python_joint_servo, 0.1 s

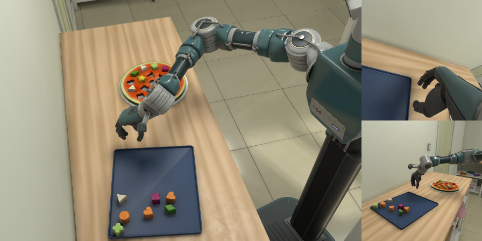R joints 64 62 -74 101 39 -82 88, 571 -346 80, 0 0 -100, 70 -72 0, 37, tips 15 21 124, 24 73 125, 6 73 125, -10 40 66, -22 39 60. Torso joints 742. Base. Camera 803 465 1067, -31 -60 -74, -89 46 0
arm.servo_j([1.113, 1.083, -1.291, 1.761, 0.684, -1.433, 1.531])
arm.gripper.move(0.037)
arm.move_thumb(0.015, 0.021, 0.124)
arm.move_index(0.024, 0.073, 0.125)
arm.move_middle(0.006, 0.073, 0.125)
arm.move_ring(-0.010, 0.040, 0.066)
arm.move_little(-0.022, 0.039, 0.060)
torso.move(0.742)
base.move(0.000, 0.000, 0.000)

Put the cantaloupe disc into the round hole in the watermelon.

arm.servo_j([1.131, 0.952, -1.289, 1.706, 0.659, -1.468, 1.511])
arm.move_middle(0.006, 0.072, 0.125)
arm.move_little(-0.021, 0.039, 0.060)
